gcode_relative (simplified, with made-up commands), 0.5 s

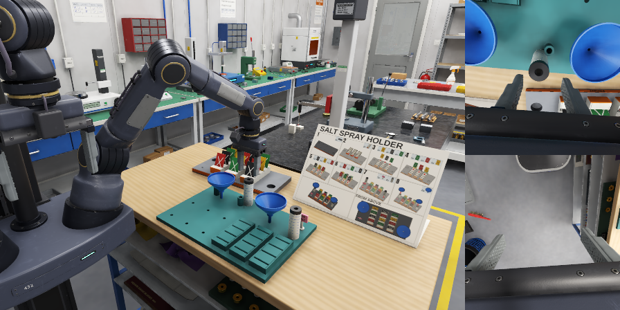R 376 -30 381, 0 0 -100, 0 100 0, 110. L 298 584 147, 0 0 -100, -100 -1 0, 55. Base. Camera 869 -176 601, -60 70 -39, 76 65 0

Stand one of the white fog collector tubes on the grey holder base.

T1 G91 G1 X0.0 Y0.4 Z0.0
T2 G91 G1 X1.9 Y-3.2 Z-12.5 A0.2 B0.0 C0.0 S55.0
